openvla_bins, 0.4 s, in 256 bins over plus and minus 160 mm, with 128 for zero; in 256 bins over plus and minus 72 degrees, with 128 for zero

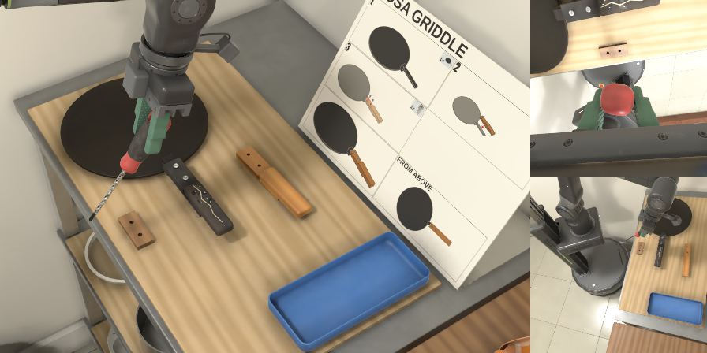R -164 -58 1124, -26 75 61, 46 65 -60, 33. Camera 996, 0 -68 -73

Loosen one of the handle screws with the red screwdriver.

128 113 130 132 155 139 54
